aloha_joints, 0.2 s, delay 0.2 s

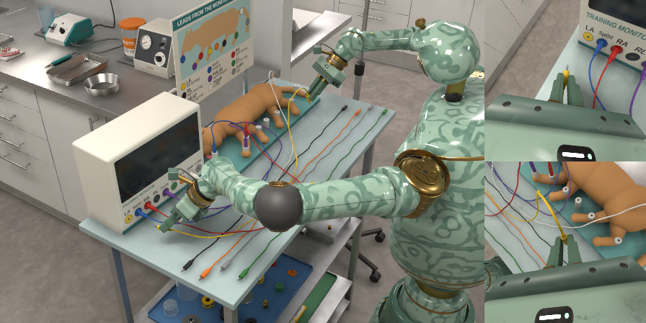R joints 104 63 -94 105 -97 64 -37, 552 -239 140, 38 47 -80, 84 -53 9, 10. L joints 120 58 -131 100 -149 71 -128, 598 444 76, 57 39 -73, 31 -92 -25, 9. Torso joints 314. Base. Camera -141 1184 1003, 46 -67 -58, -83 -55 -2
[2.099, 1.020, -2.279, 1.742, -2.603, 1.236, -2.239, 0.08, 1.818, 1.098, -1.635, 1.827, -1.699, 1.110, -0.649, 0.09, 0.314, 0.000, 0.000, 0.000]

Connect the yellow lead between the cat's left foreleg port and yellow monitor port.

[2.071, 1.034, -2.253, 1.591, -2.387, 0.940, -2.569, 0.00, 1.602, 0.991, -1.547, 1.802, -1.716, 0.680, -0.325, 0.00, 0.314, 0.000, 0.000, 0.000]
